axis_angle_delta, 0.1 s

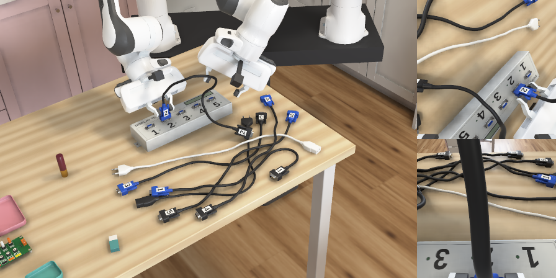R 689 -270 878, 69 47 -55, 56 -83 -1, 30. L 722 -94 974, 14 -53 -84, -3 -85 53, 80. Camera 2045 -56 1852, -78 -5 -63, -2 100 -6

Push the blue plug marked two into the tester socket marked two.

right position: 0.0 0.0 0.2; rotation: -0.13 -0.97 0.19 0.2; gripper: 0.0
left position: -0.4 0.7 2.1; rotation: 0.06 0.98 -0.19 0.1
